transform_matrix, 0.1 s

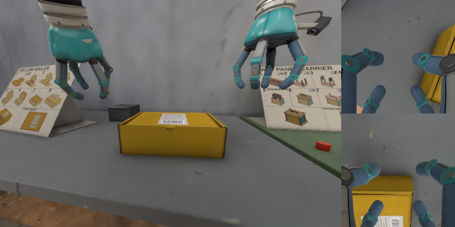R 432 -200 172, 3 0 -100, -64 77 -2, 60, tips 0 -36 123, 37 0 124, 0 37 124, -37 0 123. L 460 192 159, 49 14 -86, 79 -49 37, 50, tips 0 32 123, 31 0 123, 0 -32 123, -32 0 123. Base. Head 0 12. Camera 172 0 158, 98 0 -21, 0 -100 0
right matrix: -0.768 -0.640 0.033 0.432 -0.640 0.768 -0.002 -0.200 -0.024 -0.022 -0.999 0.172; gripper: 0.060; thumb: 0.000 -0.036 0.123; index: 0.037 0.000 0.124; middle: 0.000 0.037 0.124; ring: -0.037 0.000 0.123
left matrix: 0.370 0.792 0.486 0.460 0.862 -0.488 0.139 0.192 0.348 0.367 -0.863 0.159; gripper: 0.050; thumb: 0.000 0.032 0.123; index: 0.031 0.000 0.123; middle: 0.000 -0.032 0.123; ring: -0.032 0.000 0.123
base: 0.000 0.000 0.000
head: -0.001 0.208

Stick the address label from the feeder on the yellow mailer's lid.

done
